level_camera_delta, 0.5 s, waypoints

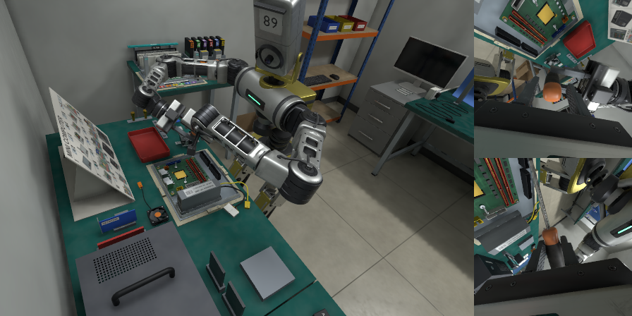R -83 562 775, 86 46 -22, 47 -54 70, 30. L -73 532 744, -20 71 68, -86 -46 23, 54. Base. Camera 777, 8 64 76, 99 -13 0

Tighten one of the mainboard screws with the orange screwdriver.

R500500500500500500470 L497508508500500500500 B500500500
